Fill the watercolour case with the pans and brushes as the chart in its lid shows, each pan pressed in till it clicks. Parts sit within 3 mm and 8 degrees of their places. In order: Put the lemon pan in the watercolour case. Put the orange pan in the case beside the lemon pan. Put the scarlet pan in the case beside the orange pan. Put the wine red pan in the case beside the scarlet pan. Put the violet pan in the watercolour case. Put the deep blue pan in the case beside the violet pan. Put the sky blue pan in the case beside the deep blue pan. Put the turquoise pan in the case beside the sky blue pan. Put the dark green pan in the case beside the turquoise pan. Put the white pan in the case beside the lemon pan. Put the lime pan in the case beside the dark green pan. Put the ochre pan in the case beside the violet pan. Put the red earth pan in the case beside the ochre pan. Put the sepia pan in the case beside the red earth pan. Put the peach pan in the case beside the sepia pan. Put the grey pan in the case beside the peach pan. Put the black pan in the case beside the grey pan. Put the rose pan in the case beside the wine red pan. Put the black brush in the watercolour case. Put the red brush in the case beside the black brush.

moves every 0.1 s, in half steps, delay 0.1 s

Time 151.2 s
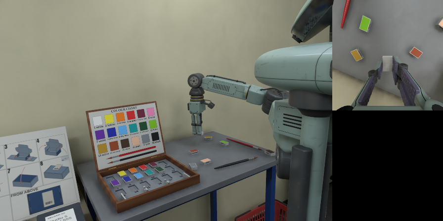C512 R529588522501600500446501416024e605550479

R432498410497512500500e476490503
R432498413499512502500e471488504
R431498415499512502500e465488504
R428498415499512502500e454488505
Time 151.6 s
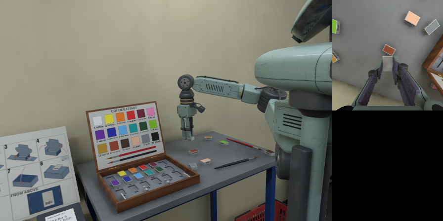C512 R513588501501600500438500422024e599547480

R429500420498512499500e449488504
R426500421500512500500e442488503
R423500421500512500500e436486501
R422500422499512502500e430486498
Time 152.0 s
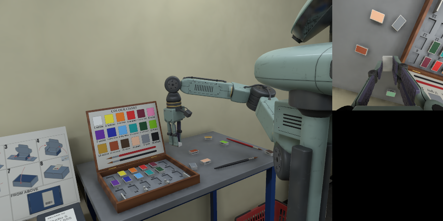C512 R499588486501600500432501427024e587544480

R421500427499512502500e427488496
R419500428500514500500e423488492
R418502430500514500500e419488486
R417502431502512501500e418490482
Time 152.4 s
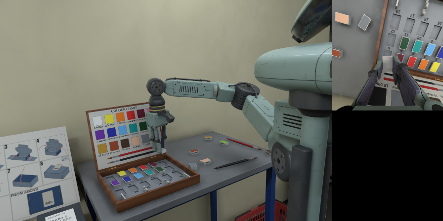C512 R482588470502600499425501434024e570541478

R415502433500512503500e416492478
R414502434500514503500
R413504439499514502500
R410506442500512500500e411502463
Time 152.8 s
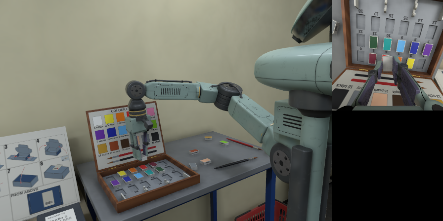C512 R461589454501600499418500443024e550541473

R408512448502512501500e410504457
R409518456503512503500e416510454
R420524474500510503500e429518460
R434528485500508503500
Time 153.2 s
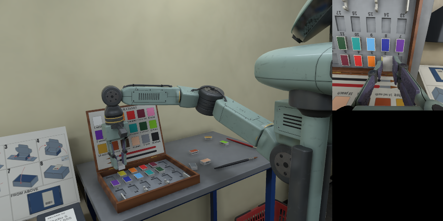C512 R444592447501600500414501449024e532543463

R464526496
R489522501
R500514503
R502508501
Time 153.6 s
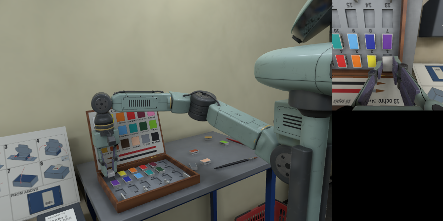C512 R440597446500600500413500451024e528546462

R500504500
hold
hold
hold
R502508501
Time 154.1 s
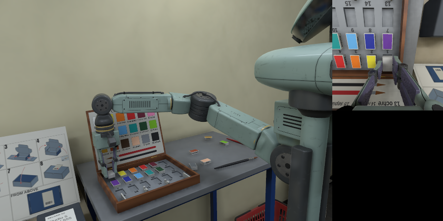C512 R440597446500600500413500450024e528546462

R502516501
R500520500
R500516500
R500516500
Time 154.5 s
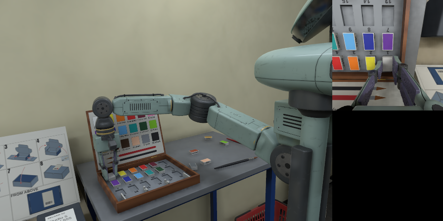C512 R440601446500600500413500450024e528548462

R500518500
R500524500
R500532500
R500534500e500508503
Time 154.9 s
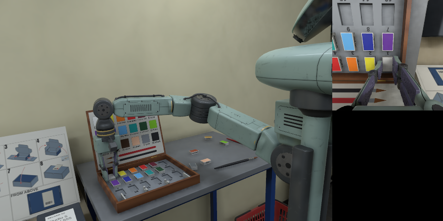C512 R440602446499600500413499450024e528549463

hold
R500516500
R500500500
R501496498
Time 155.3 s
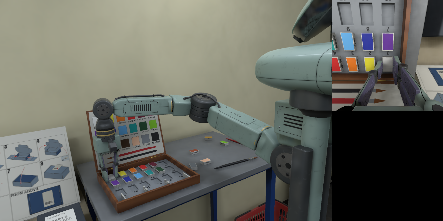C512 R440602446500600500413500450024e528548463

hold
hold
R501496498498500499510
R501496498498500499506
R500496500
